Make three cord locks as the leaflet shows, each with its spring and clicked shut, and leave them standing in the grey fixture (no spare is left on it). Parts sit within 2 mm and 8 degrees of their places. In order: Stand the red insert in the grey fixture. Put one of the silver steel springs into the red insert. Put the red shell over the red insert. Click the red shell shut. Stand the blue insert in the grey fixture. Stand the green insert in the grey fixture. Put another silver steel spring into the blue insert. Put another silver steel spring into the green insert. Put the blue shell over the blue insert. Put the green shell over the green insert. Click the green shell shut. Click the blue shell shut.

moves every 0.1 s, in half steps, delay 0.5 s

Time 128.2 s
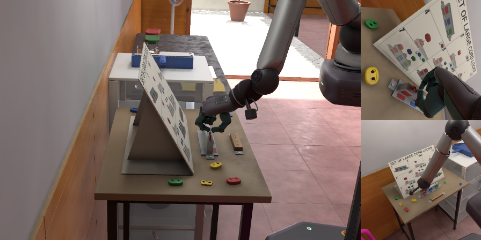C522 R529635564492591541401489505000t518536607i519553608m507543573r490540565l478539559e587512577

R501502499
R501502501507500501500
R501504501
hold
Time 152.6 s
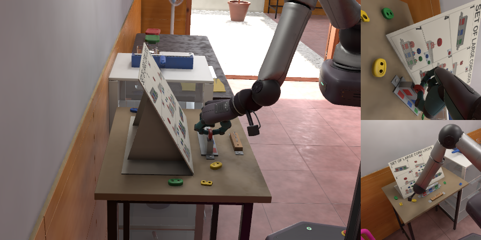C522 R529636563491582557400492496002t517534606i519557608m507545563r490543556l478542551e590516568

Rm499500505r500500504l500500503
Rr500500502l500500502
Rr500500502
Rm500500501
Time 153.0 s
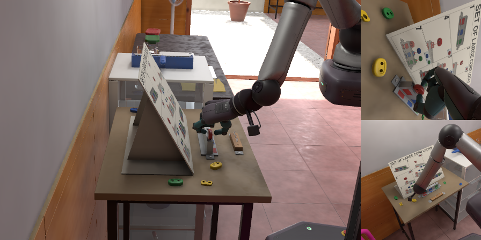C522 R529636563491582557400492496012t517528607i518565608m507544568r490542559l478541554e590516568

Rr500499501l500500501
Rr500499501
R501496501t499492500i499508500
R501492501r500500501
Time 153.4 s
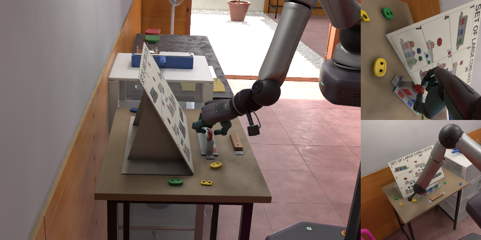C522 R529636563491582557400492496011t517529606i518565607m506544574r490541565l478539559e590516568

R501486501
R501480501
R503474503499498501500
R506468506500494503500
R510470513499484507500
R516474521497474511500
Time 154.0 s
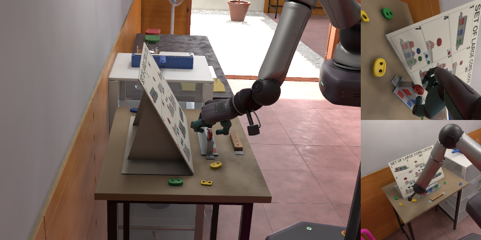C522 R529635563491582557400492496023t517521606i517573607m506544574r490540566l478540559e591516568

R520484531496464516500
R523492537493458516500
R526500542490456516500
R526506545489454511500
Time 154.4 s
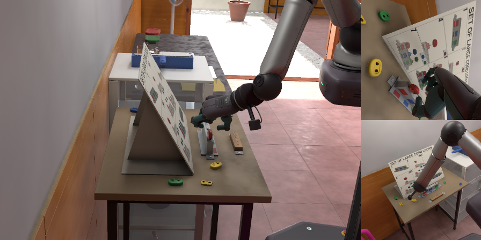C522 R529631563488582557401491493023t517521606i517573607m506544574r490540566l478540559e593512570

R527508549487452510500
R528512551487452504500
R528514554487452501500
R527514555486452497500
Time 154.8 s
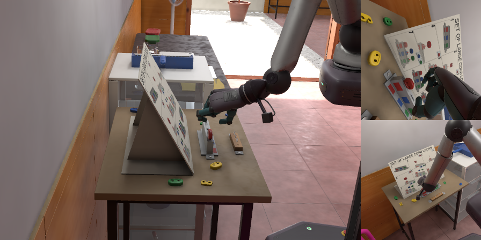C522 R531629568470581550406482473023t517521606i517573607m506544574r490540566l478540559e597507572

R526514559486450494500
R524516561487450490500
R524516564489452486500
R524514564489454483500
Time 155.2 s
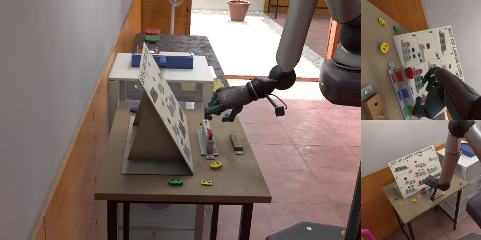C522 R535631576456583535417476451023t517521606i517573607m506544574r490540566l478540559e592506580

R523514565490454482500
R521512566493454479500
R519514566494454477500
R516512566497456475500
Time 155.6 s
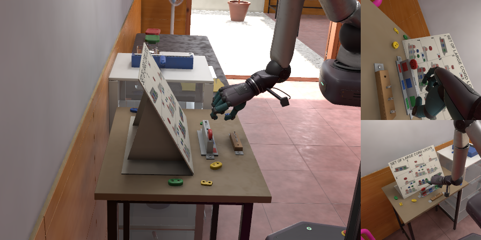C522 R538633584453587516432475431023t517521606i517573607m506544574r490540566l478540559e585507596

R514512568499456473500
R513512569500458472500
R513510566501458473500
R514510565503458472500
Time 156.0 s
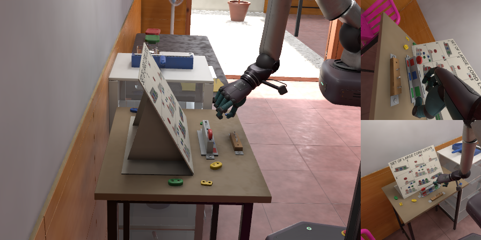C522 R542636594460592501448478417023t517521606i517573607m506544574r490540566l478540559e582506613

R513510564504458470500
R513510561504460470500
R513510561506460469500
R513508558507460470500
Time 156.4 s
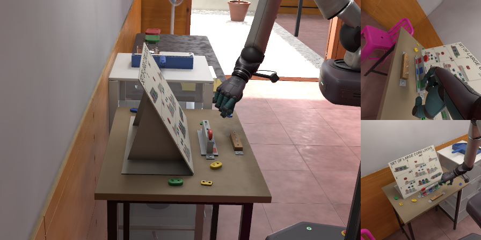C522 R545638604475597492466484407023t517521606i517573607m506544574r490540566l478540559e582507622

R513508558508460469500
R511510557508460469500
R510510555510460470500
R509510554510460470500
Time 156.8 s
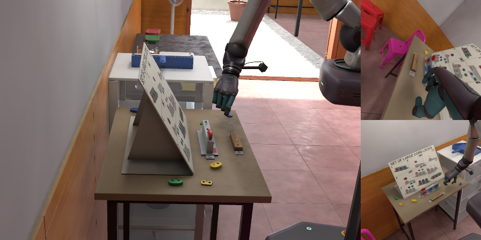C522 R547640613493599490486489402023t517521606i517573607m506544574r490540566l478540559e578512623

R509510554511460472500
R509510554513460470500
R507510549513462473500
R507512544513466476500
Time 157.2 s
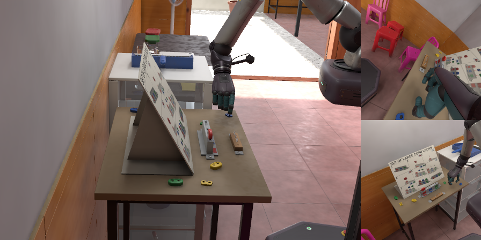C522 R550642623512599495507495400023t517521606i517573607m506544574r490540566l478540559e573519621

R507512535510472482500
R507512527508480486500
R504510518506486492500
R503508511504492496500
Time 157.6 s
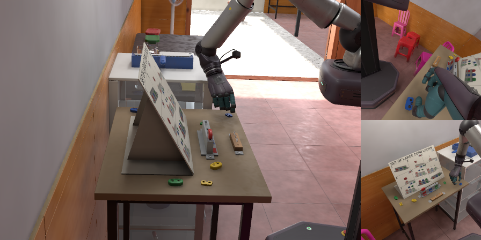C522 R551643632527596506529498404023t517521606i517573607m506544574r490540566l478540559e568527618

R501506507503496497500
R503504503501498499500
hold
hold
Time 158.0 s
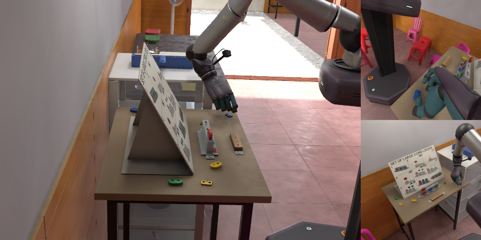C522 R552645637535593515541499409023t517521606i517573607m506544574r490540566l478540559e565533617

hold
R501510501
R500518500
R500526500
